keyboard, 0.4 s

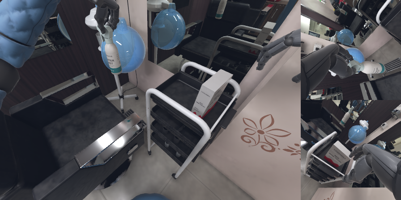R 356 209 292, 3 100 7, -72 -3 69, 68, tips 17 4 123, 27 88 125, 6 89 125, -16 89 121. L -162 177 508, -32 92 23, -58 0 -81, 17, tips 17 -30 123, 25 -64 125, 6 -64 125, -14 -61 121. Camera 745, 0 75 66, 100 0 0

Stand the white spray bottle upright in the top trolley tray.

L> d93 r25 s13 e4 x15
